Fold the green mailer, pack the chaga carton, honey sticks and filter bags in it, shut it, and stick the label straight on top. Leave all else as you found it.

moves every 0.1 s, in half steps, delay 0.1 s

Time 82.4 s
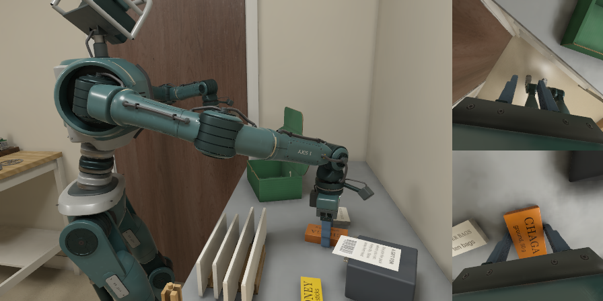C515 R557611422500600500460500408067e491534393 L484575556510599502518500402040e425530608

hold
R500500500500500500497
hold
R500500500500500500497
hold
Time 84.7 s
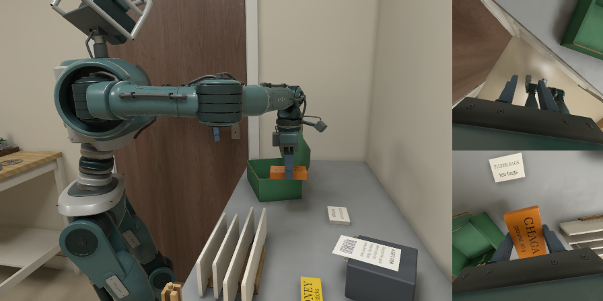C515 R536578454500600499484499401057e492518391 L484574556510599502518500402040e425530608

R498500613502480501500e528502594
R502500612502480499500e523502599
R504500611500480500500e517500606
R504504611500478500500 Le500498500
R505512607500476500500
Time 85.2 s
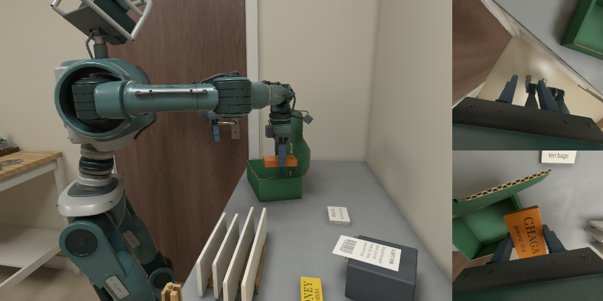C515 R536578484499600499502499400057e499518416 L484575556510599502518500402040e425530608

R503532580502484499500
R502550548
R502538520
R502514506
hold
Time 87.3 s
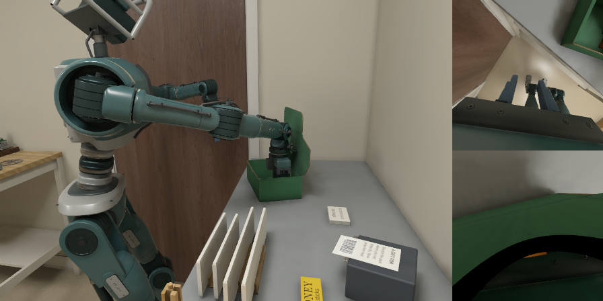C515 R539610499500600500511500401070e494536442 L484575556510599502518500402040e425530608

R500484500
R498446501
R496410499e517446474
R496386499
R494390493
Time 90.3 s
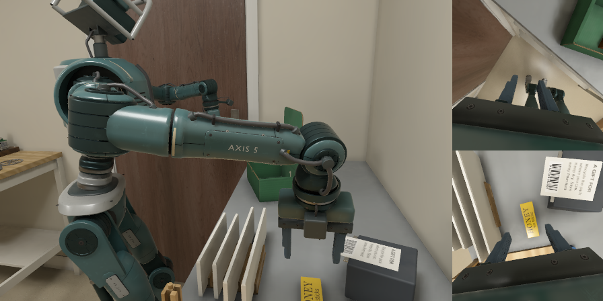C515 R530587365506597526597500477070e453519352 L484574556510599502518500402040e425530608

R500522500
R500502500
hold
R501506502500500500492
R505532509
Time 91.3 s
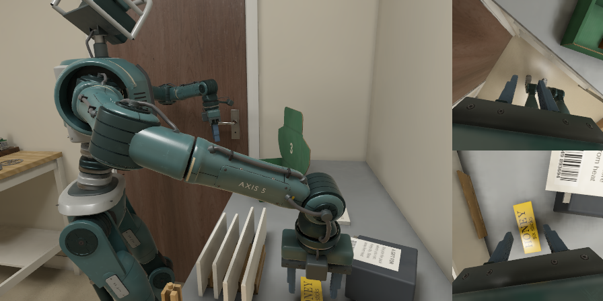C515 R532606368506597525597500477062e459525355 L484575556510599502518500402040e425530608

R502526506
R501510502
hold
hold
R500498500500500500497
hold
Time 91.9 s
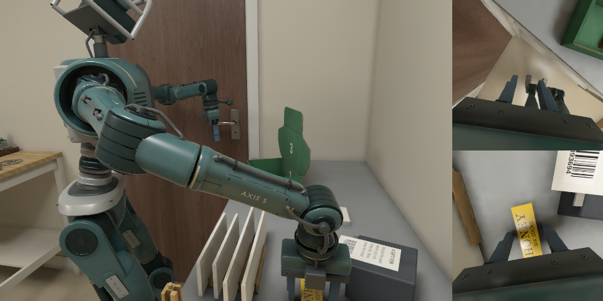C515 R532610370506597525597500477062e460527356 L484575556510599502518500402040e425530608

hold
R500500500500500500497
hold
R500500500500500500497
hold
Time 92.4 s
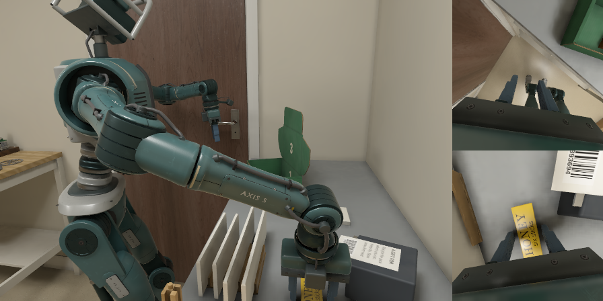C515 R532610370506597525597500477056e460527356 L484575556510599502518500402040e425530608

R500500500500500500497
hold
R500500500500500500497
hold
R500500500500500500497
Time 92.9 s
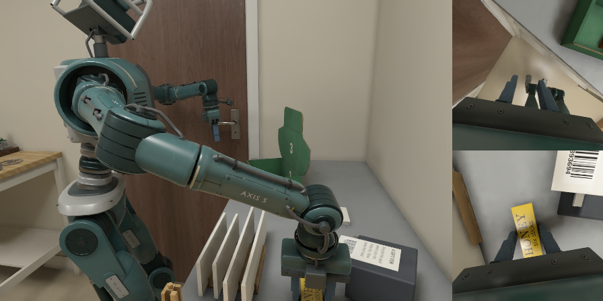C515 R532610370506597525597500477047e460527356 L484575556510599502518500402040e425530608

hold
R500500500500500500497
hold
R500500500500500500497
hold
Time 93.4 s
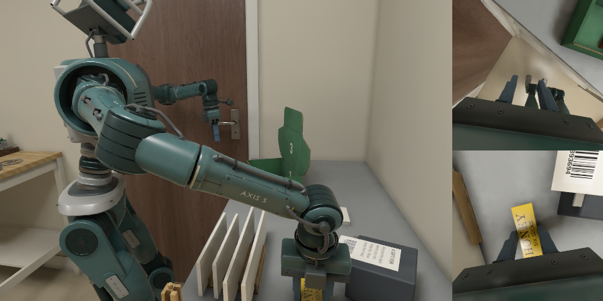C515 R532610370506597525597500477041e460527356 L484575556510599502518500402040e425530608

R500500500500500500497
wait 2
R500452500
R501402502
R502376506
R501384516500502500500e481466487
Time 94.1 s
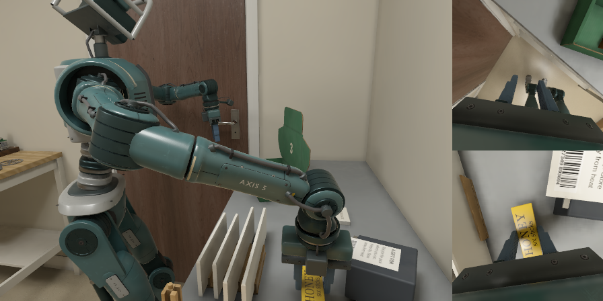C515 R533600370506597525597500477039e458524354 L484575556510599502518500402040e425530608

R502402548500510500500
R503426579500518500500
R502458604500524500500
R503484614500528500500
R503498620500528500500
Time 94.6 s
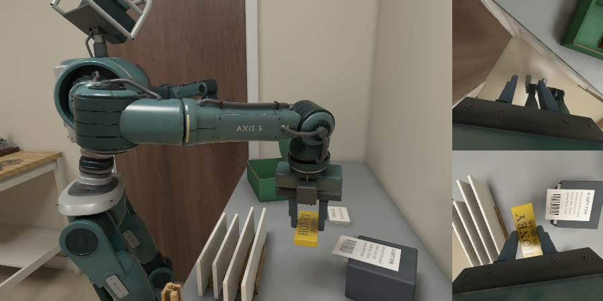C515 R533578385509597524594500466039e455518353 L484575556510599502518500402040e425530608

R503502622502528499500
R503500622502528499500e545498526
R503500622502528499500e554492534
R503498620500528500500e558494541
R502500618500528500500
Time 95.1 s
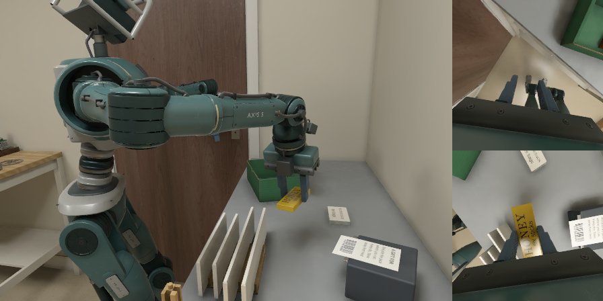C515 R533578416515597521583500444039e465518359 L484575556510599502518500402040e425530608

R503500620502528499500
R503500620502528499500
R501498621502528499500
R501498621502528499500
R502500618502528499500e558496589
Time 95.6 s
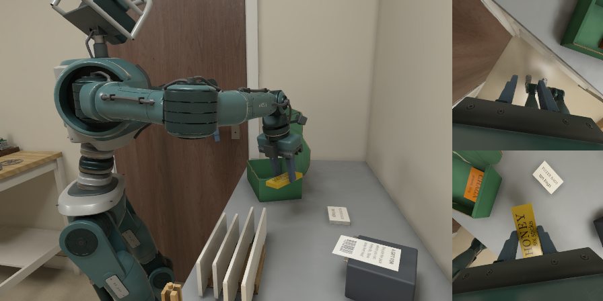C515 R533578448519597517566500425039e482519375 L484575556510599502518500402040e425530608

R502500618500528500500
R501498621500528500500
R501500621502528499500
R500500619502528499500
R499500617499528498500e521496619
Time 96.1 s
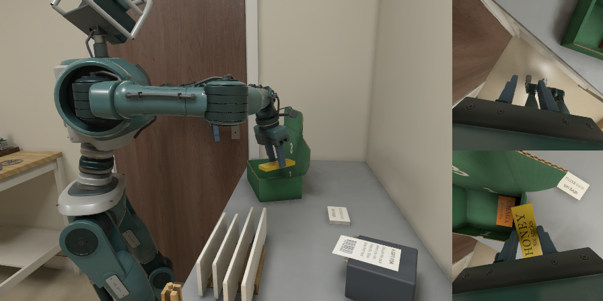C515 R533578479523597512545500411039e496520402 L484575556510599502518500402040e425530608

R500500619499526498500e511496626 Le500498500
R500498619500526500500e499502630
R498502620502530499500e487502631
R498514613502530499500e475510633
R499532588500522500500
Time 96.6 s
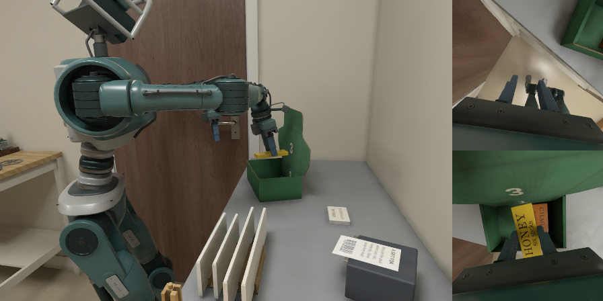C515 R533578510525597505521500402039e498520436 L484575556510599502518500402040e425530608

R500548554
R501540525
R502516508
hold
R499500498502500499500
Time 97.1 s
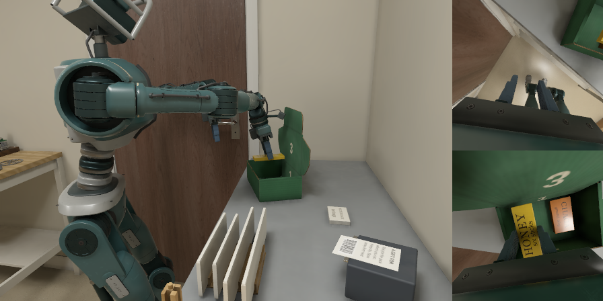C515 R533585524525597502511499401039e492524453 L484575556510599502518500402040e425530608

hold
R500500500
R500506500
R502538501
R504572501
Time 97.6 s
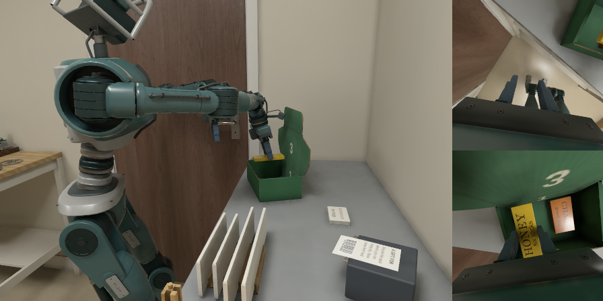C515 R533586524525597503511500401039e493525452 L484575556510599502518500402040e425530608

R504590501
R502586501
R502570499
R500552500
R500526500
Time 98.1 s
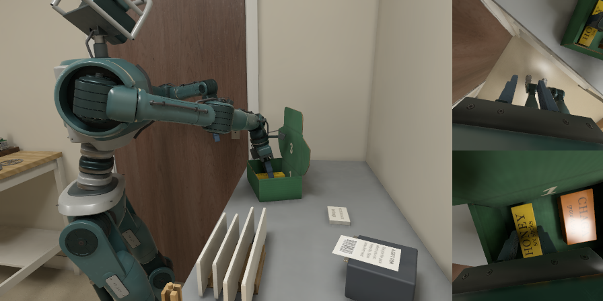C515 R534606524525597503511500401039e488536457 L484575556510599502518500402040e425530608

R498508501
hold
hold
R500502500498500501511
hold
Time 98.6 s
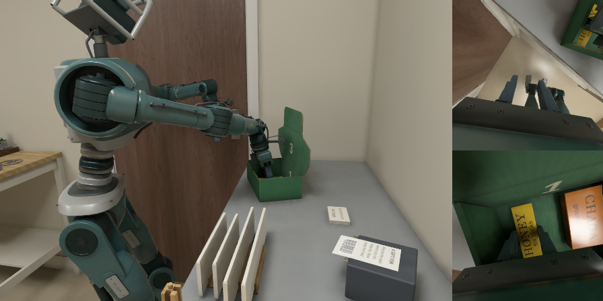C515 R534609524526597503511500401039e487538457 L484575556510599502518500402040e425530608

R500500500500500500500
Re503492497
hold
R500496500
R500484500
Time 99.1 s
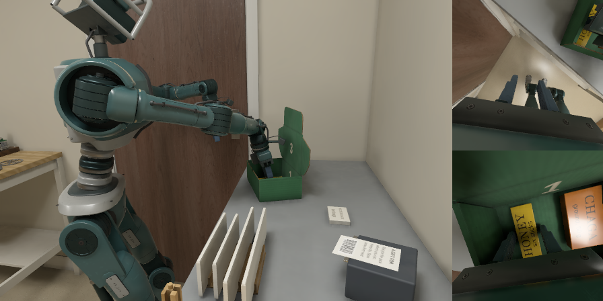C515 R534609524526597503511500401050e487537458 L484574556510599502518500402040e425529608

R498446501
R496408501
R494388502
R496390495e519438473
R499408469500494500500e526444453
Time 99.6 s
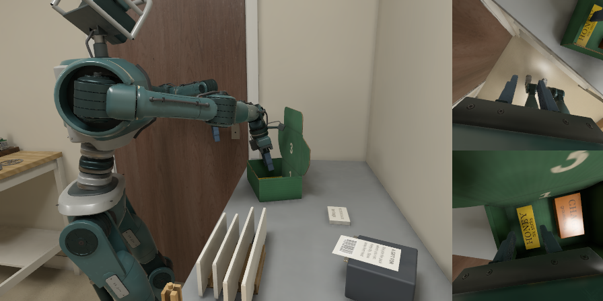C515 R533593524526597503511500401050e491529454 L484575556510599502518500402040e425529608

R501430441501484498500e532460417
R507460410503472497500e532476378
R507488389503464497500e525492359 Le500504500
R508498381503460497500e510496351
R506500379503460497500
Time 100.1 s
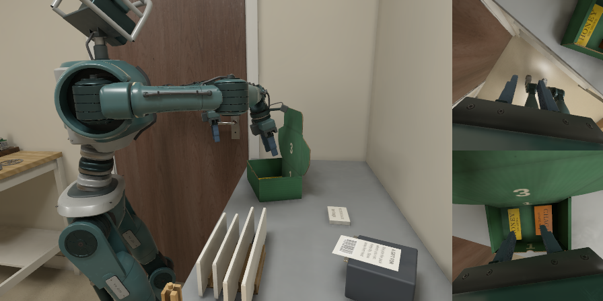C515 R534578507527596509529501404050e499520430 L484575556510599502518500402040e425530608

R506504379503462497500
R506500381503462497500
R506500381503462495500
R506500381503462495500e454496387
R515502381503462497500
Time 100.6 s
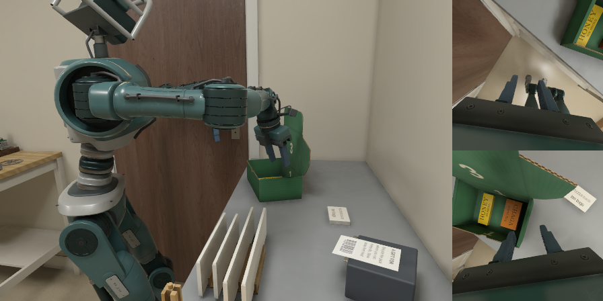C515 R536577476525594522560503420050e493521394 L484575556510599502518500402040e425530608

R529500387503460497500
R554500400503456497500
R575502417503456495500
R596504436503458495500
R603506453503460495500
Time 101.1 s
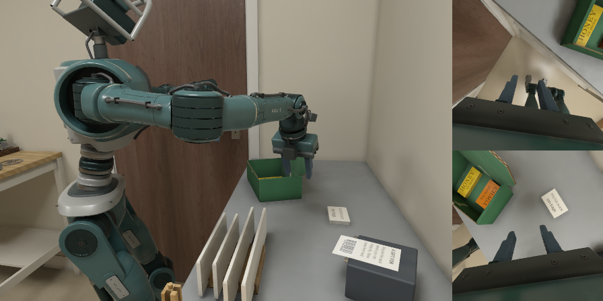C515 R546577448518592534585502448050e483522376 L484574556510599502518500402040e425530608

R595516468501464498500
R582528473501470498500
R557552483501480498500
R531578491499490498500e516530554
R510576499
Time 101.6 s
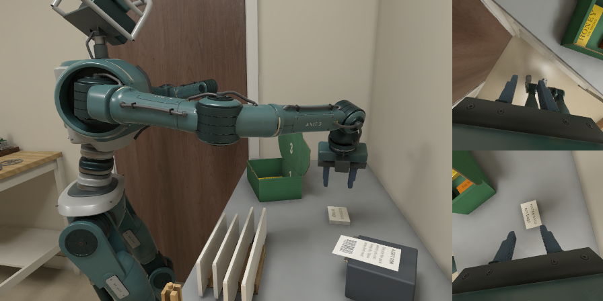C515 R569583439510591541596501474050e492528393 L484575556510599502518500402040e425530608

R502542499
R500510500499500498500
hold
hold
R501500502500500500525
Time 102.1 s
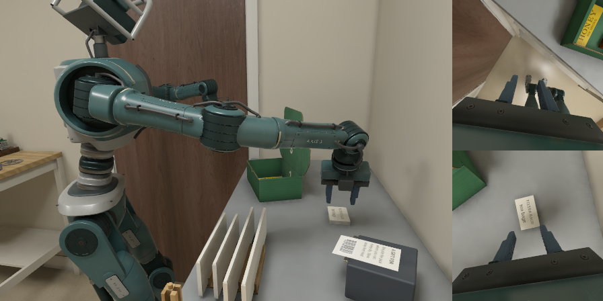C515 R570593439510591541597500475050e493531397 L484575556510599502518500402040e425530608

hold
hold
hold
hold
hold
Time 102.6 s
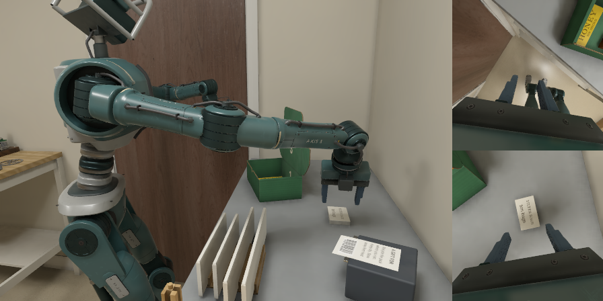C515 R570593439510591541597500475075e493531397 L484575556510599502518500402040e425530608

R502516508
R509544522
R512560532
R509558529
R506548521
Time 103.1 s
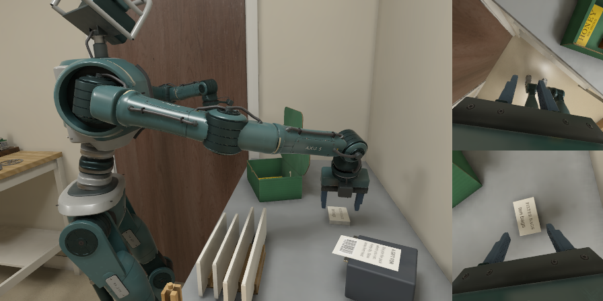C515 R572600443510591541597500475075e494535404 L484575556510599502518500402040e425530608

R506544519 L500500500
R505532515
R500516508
hold
hold
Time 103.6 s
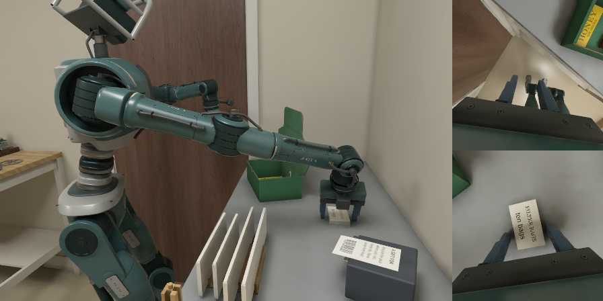C515 R573610447511591541597500475075e495540417 L484575556510599502518500402040e425530608

hold
R500500500500500500497
hold
hold
R500500500500500500497
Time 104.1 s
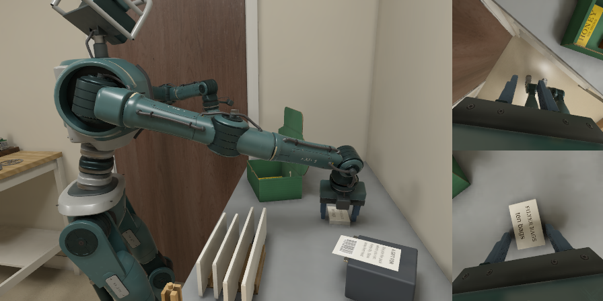C515 R573609447511591541597500475072e495540417 L484575556510599502518500402040e425530608

hold
R500500500500500500497
hold
R500500500500500500497
hold
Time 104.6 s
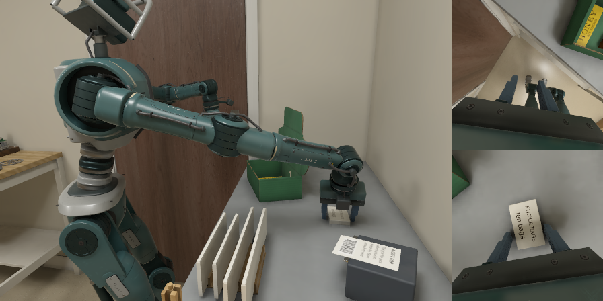C515 R573609447511591541597500475063e495540417 L484575556510599502518500402040e425530608

R500500500500500500497
hold
R500500500500500500497
hold
R500500500500500500497
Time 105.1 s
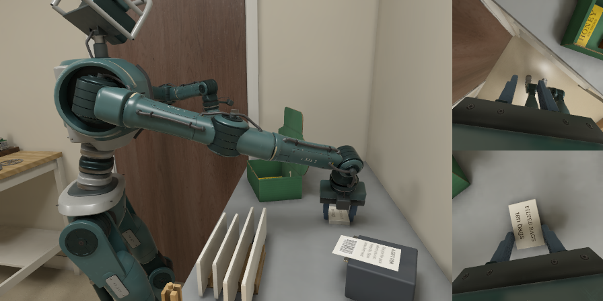C515 R573609447511591541597500475057e495540417 L484575556510599502518500402040e425530608

hold
R500500500500500500497
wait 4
R502464499
R502430499
R499406498
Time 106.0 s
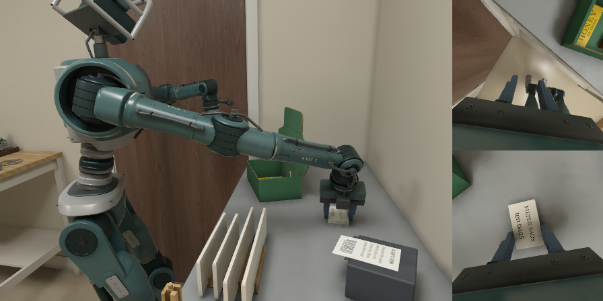C515 R573607447511591541597500475054e495539414 L484575556510599502518500402040e425530608

R494398502e500446444
R484398503500504500500
R466418504500512500500
R449440505500520500500
R433458507500530500500
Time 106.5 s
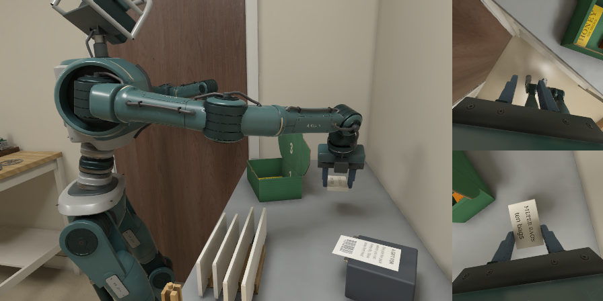C515 R569583447512591540596500471054e493527396 L484575556510599502518500402040e425530608

R417476510500538500500
R405490518502542499500e457480427
R400496530502546499500e465478446
R406498549502550499500
R426500572502552501500
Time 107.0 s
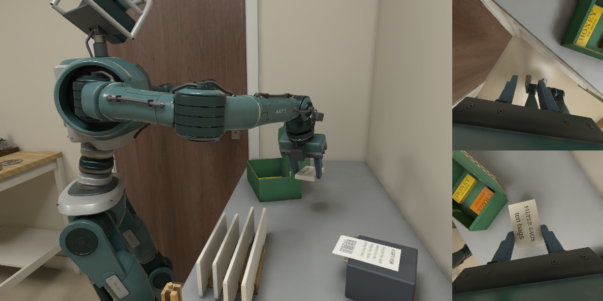C515 R548577451526591533580499441054e483521376 L484575556510599502518500402040e425529608

R449498595502552501500
R469500607501550502500
R485500609501548502500e555498607
R489500612502546499500e549500621
R490502607502548499500e539502624 Le500498500
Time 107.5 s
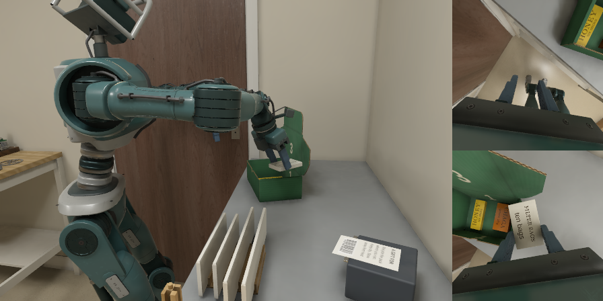C515 R535577474537591519546500411054e492520392 L484575556510599502518500402040e425530608

R489506603502550499500
R490520586500542500500
R492536563502524499500
R494548537
R498528515
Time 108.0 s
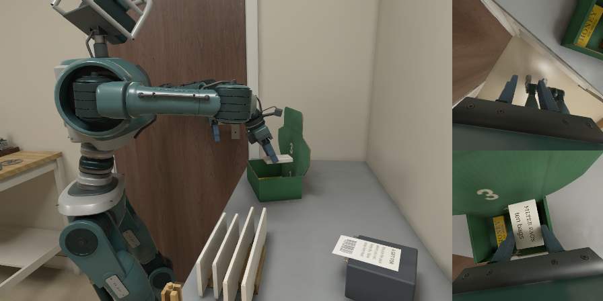C515 R533581498542591504511500401054e499523421 L484575556510599502518500402040e425529608

R499508504
hold
hold
R505532496
R508562498e497528509
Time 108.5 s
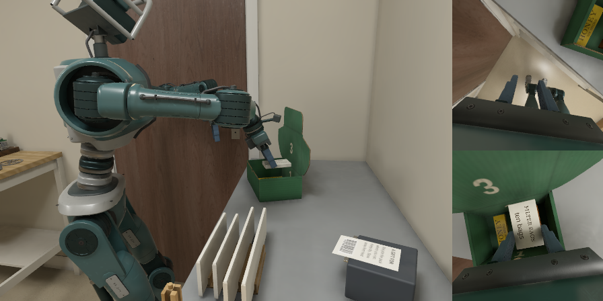C515 R532585500542591505511500401054e498526423 L484575556510599502518500402040e425529608

R508574498e495534512
R506564500e495528510
R502554499
R499542498
R499524498
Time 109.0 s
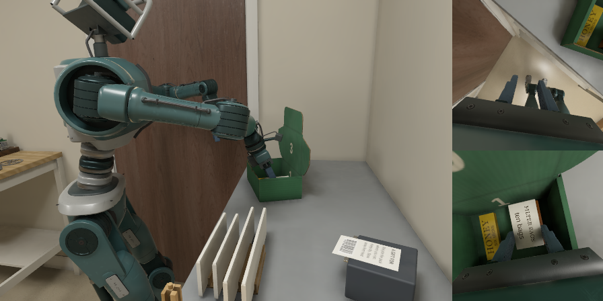C515 R534602500542591505511500401054e497533425 L484575556510599502518500402040e425529608

hold
hold
R500500500498500501511 L513486496500522500496
R500498500 L526472490498544499500
R501494502500500500500 L534464488497556497500
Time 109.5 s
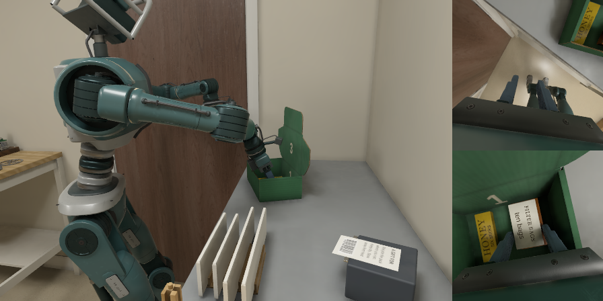C515 R534604500542591504511500401064e497535426 L485573555511599501508500400036e426529608

R500484500 L532466488498556499500
R498448499 L532464488499554498500
R495410497 L534466490499554498500
R495398491498492501500e510442476 L533466490497554497500
R498404480497482503500e508440462 L533468490497556497500
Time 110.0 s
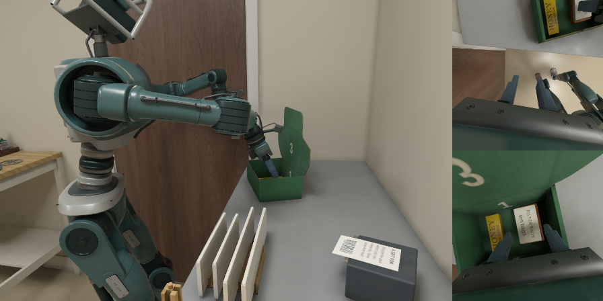C515 R533591499542591505512500401065e498530424 L494564552510599493459498409036e433527605

R502420464495466506500 L533470490499554498500e530490487
R505434455493450506500 L534474490499554498500
R507442448492444507500 L541476492499552498500
R506448444490442509500 L553480495498550499500
R508446443490442509500 L575486499498542499500
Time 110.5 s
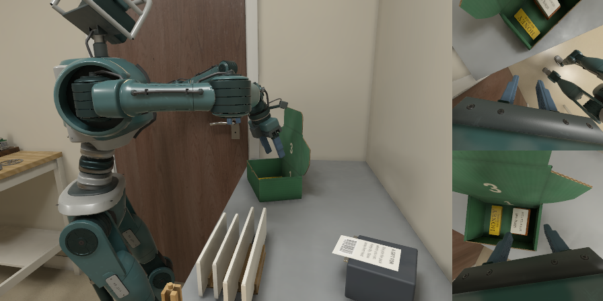C515 R534572489534593515548496412065e498517409 L504556550507599487421498439036e441525601

R508448443492442507500 L592494502499536496500
R510448443492440507500 L601504503499532496500
R511452447490440509500 L602508505499532498500
R518460457490442509500 L600510508501530498500
R526472467492446507500 L598512508501528498500
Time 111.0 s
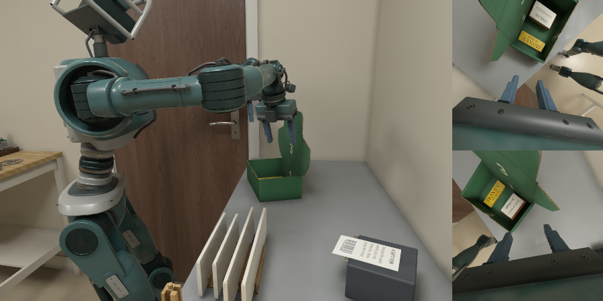C515 R537558474517596521586496450065e494512395 L528556550503599483405497467036e457523588

R532486480493454506500 L583510506499524496500
R536496494495464504500 L564508504499518498500
R534502502495470504500 L552506505501514498500
R536504502495470504500 L550504506501514498500
R547508503495466504500 L535504504501510498500
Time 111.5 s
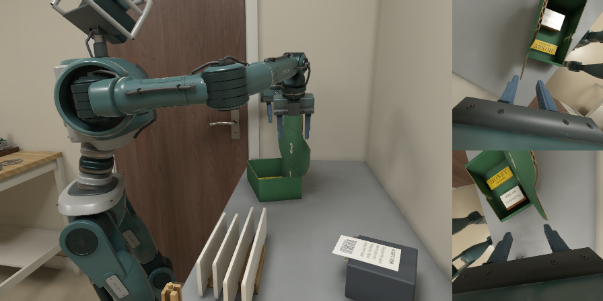C515 R545555471505598520599498484065e495511400 L546558552500598482401498486036e471518569

R559512508495462504500
R558514512495462504500
R534510511497476503500
hold
hold
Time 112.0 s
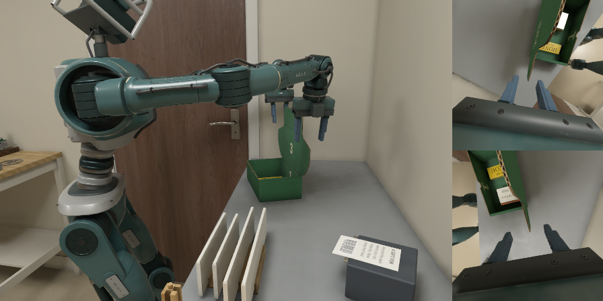C515 R557558473496598518599502511065e499512418 L549558552501598482401499489036e474515560

R501498498499500498500
hold
hold
R500530506500500500471 L498530494
R500562513 L496560487
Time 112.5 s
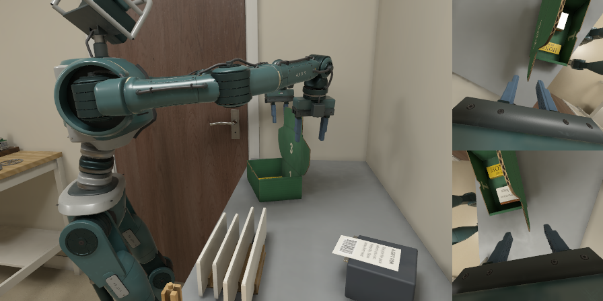C515 R557558473497598517599501511065e499512418 L549558552501598483401499489036e474515560

R498580515e502532508 L498578486
R498570515 L500570485
R497544509 L497544490
L499516496
hold
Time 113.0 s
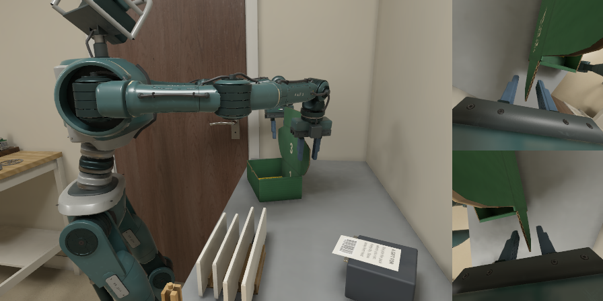C515 R556574476497598517599501511036e499519420 L549574549501598483401499489036e473524563

hold
hold
hold
R500500500500500500464 L500498500500500500464
hold
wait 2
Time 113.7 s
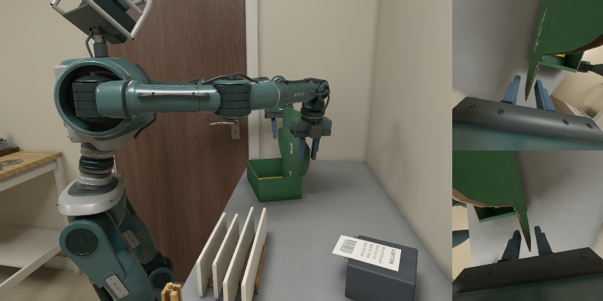C515 R557573476497598517599501511025e499519420 L549574549501598483401499489026e473524563

hold
hold
hold
hold
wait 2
R490500501498526501500 L491500497500472500500e484506536
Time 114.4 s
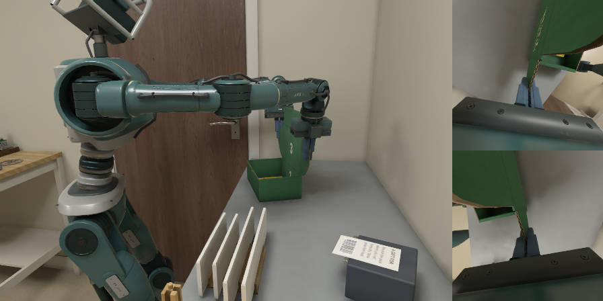C515 R557573476497598517599501511002e499519420 L549574549500598483401498489002e473524562

R477498501498554501500 L479500494500444500500
R468498505498574499500 L469500488500426500500
R467498510498582499500 L468500483500418500500
R469500515499586498500e498490478 L470500476500414500500
R468500520501588496500e497484484 L473502473501414498500
